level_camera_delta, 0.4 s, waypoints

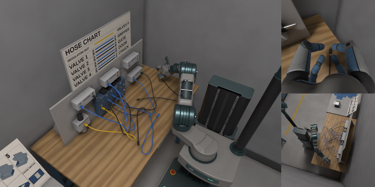R 182 1061 1396, -39 62 68, 83 56 -4, 38, tips 0 -29 157, 28 0 157, 0 29 158, -29 0 157. Base. Camera 1146, 1 69 73, 100 -1 0

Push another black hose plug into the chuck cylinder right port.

R504514514500509500501t500500500i500500500m500501500r500500501 B500500500
